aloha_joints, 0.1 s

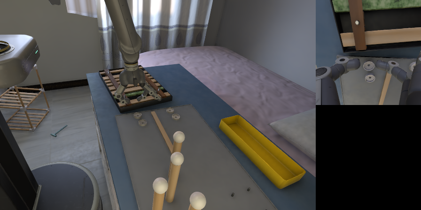R joints -12 45 -2 118 0 16 -3, 521 82 844, 6 1 -100, 99 10 6, 33, tips 0 -30 158, 30 120 161, 0 26 160, -30 121 161. Torso joints 853. Base. Camera 406 -676 1366, 25 78 -57, 96 -25 7
[-0.202, 0.783, -0.027, 2.062, -0.002, 0.279, -0.056, 0.22, 0.000, -0.030, 0.158, 0.030, 0.120, 0.161, 0.000, 0.026, 0.160, -0.030, 0.121, 0.161, 0.853, 0.000, 0.000, 0.000]

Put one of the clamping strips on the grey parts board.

[-0.371, 0.767, -0.054, 2.068, 0.015, 0.301, 0.031, 0.21, 0.000, -0.031, 0.158, 0.030, 0.124, 0.157, 0.000, 0.026, 0.160, -0.030, 0.124, 0.157, 0.853, 0.000, 0.000, 0.000]
